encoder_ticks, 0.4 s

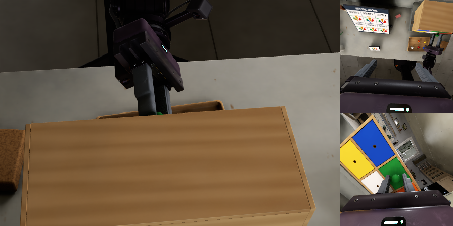R joints 2 -1 -41 82 41 4 122, 597 -20 212, 100 0 0, -1 -47 88, 34. L joints 144 34 -132 93 -84 41 134, 499 247 483, 0 0 -100, 0 -100 0, 110. Torso joints 860. Camera 1000 -68 754, -60 10 -79, 11 99 4
2075,2034,1580,2985,2520,2091,3438,34,3684,2439,551,3101,1096,2520,3576,110,860

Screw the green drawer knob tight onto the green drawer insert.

2154,2109,1442,2966,2636,2010,2954,34,3684,2439,551,3102,1097,2519,3576,110,861
